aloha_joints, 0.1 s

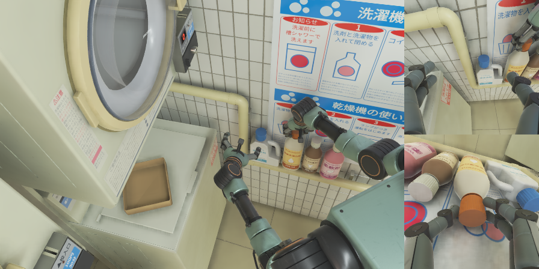R joints 34 -9 46 -17 -68 -52, 628 -171 878, 23 -12 -97, 48 88 0, 33, tips 0 -26 146, 12 25 147, -12 24 147. L joints 11 -4 80 43 -49 18, 630 76 983, 66 -57 -50, -72 -66 -21, 109, tips 0 63 145, 12 -62 147, -12 -62 147. Torso joints 884. Camera -39 409 2141, 55 -16 -82, -43 -90 -12
[0.188, -0.077, 1.401, 0.754, -0.856, 0.309, 0.86, 0.000, 0.063, 0.145, 0.012, -0.062, 0.147, -0.012, -0.062, 0.147, 0.589, -0.165, 0.806, -0.295, -1.191, -0.914, 0.26, 0.000, -0.026, 0.146, 0.012, 0.025, 0.147, -0.012, 0.024, 0.147, 0.884]

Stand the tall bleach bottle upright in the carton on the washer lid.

[0.188, -0.077, 1.401, 0.754, -0.856, 0.309, 0.86, 0.000, 0.063, 0.145, 0.012, -0.062, 0.146, -0.012, -0.062, 0.146, 0.589, -0.166, 0.806, -0.295, -1.191, -0.914, 0.11, 0.000, -0.005, 0.138, 0.012, 0.009, 0.142, -0.012, 0.009, 0.142, 0.884]
